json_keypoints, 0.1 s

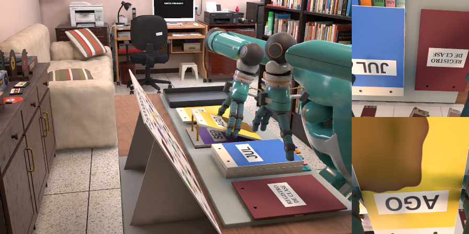R 475 -15 60, 31 -5 -95, 16 99 0, 126, tips 0 -81 142, 12 81 142, -12 82 142. L 469 264 112, 0 1 -100, 10 99 1, 126, tips 0 92 135, 12 -90 136, -12 -90 136. Base. Camera 932 1011 488, -26 -90 -34, -96 27 0
{"right": {"points": [438.4, -9.1, 174.2, 463.6, -87.4, 60.3, 487.2, 56.8, 60.1], "thumb": [0.0, -81.3, 141.6], "index": [11.5, 81.4, 141.8], "middle": [-11.5, 81.8, 141.9]}, "left": {"points": [469.6, 262.7, 232.4, 476.5, 336.4, 113.0, 461.7, 191.1, 111.7], "thumb": [0.0, 92.0, 134.6], "index": [11.5, -90.1, 136.1], "middle": [-11.5, -90.3, 136.1]}, "base": [0.0, 0.0, 0.000]}

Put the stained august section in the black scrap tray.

{"right": {"points": [439.0, -9.2, 177.9, 463.5, -87.4, 63.8, 487.2, 56.8, 63.6], "thumb": [0.0, -74.5, 144.6], "index": [11.5, 77.0, 143.7], "middle": [-11.5, 75.5, 144.6]}, "left": {"points": [469.6, 262.7, 232.1, 476.6, 336.5, 112.8, 461.7, 191.1, 111.5], "index": [11.5, -90.2, 136.0], "middle": [-11.5, -90.2, 136.4]}}
